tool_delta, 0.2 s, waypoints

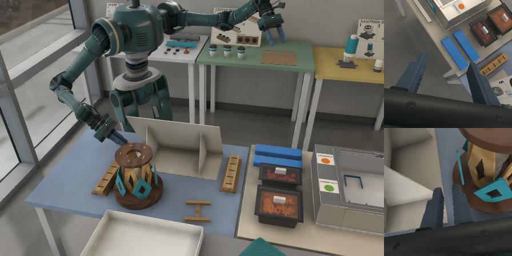R -316 880 1203, 76 62 -18, -24 1 -97, 14. L 377 542 1493, 33 77 -55, -85 -1 -52, 58. Base. Camera 1055, -1 56 83, 100 2 0

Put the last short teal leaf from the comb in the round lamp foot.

R521483457500492500500 L500500500 B500500500
